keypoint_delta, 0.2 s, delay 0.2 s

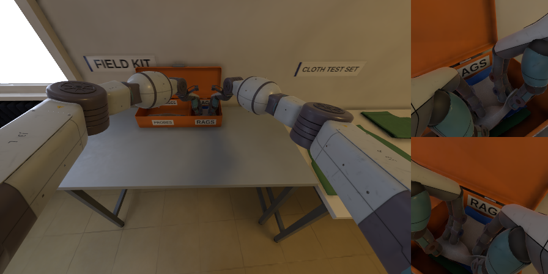R 37 565 783, -29 93 -20, -17 15 97, 4, tips 22 47 152, 30 71 154, 5 72 154. L -42 566 776, 30 93 -22, -17 -17 -97, 14, tips 21 -41 153, 30 -75 154, 6 -75 155. Base. Head 0 45. Camera 1447, 0 71 71, 100 0 0

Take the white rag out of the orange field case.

R500499499501499496499501504t500499500i500500500m500500500 L500500499501501504499499496t500497499i500502500m500501500 B500500500
